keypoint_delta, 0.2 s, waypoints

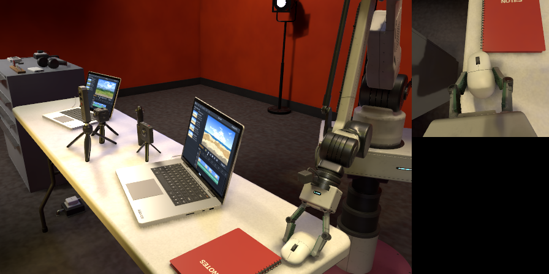R 223 536 690, -40 81 -43, -73 0 68, 60. Base. Camera 555, 0 35 94, 100 0 0

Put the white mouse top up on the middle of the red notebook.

R500484500495500505505500495 B500500500
